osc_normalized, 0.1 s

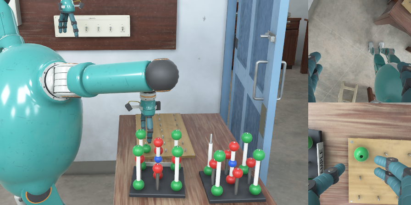R 307 -274 75, 0 0 -100, 48 88 -1, 50, tips 0 -34 145, 12 33 146, -12 33 147. L 295 327 389, 0 0 -100, 0 -100 0, 126, tips 0 75 145, 12 -74 147, -12 -74 147. Base. Camera -440 -1275 657, 58 74 -34, 79 -61 1

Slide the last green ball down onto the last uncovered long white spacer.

[-0.002, 0.005, -0.026, 0.000, 0.000, 0.000, 0.21, 0.000, 0.000, 0.000, 0.000, 0.000, 0.000, 0.000, 0.000, 0.000, 0.000, 0.000, 0.000, 0.000, 0.000, 0.000, -1.00, 0.000, 0.000, 0.000, 0.000, 0.000, 0.000, 0.000, 0.000, 0.000, 0.000, 0.000, 0.000]
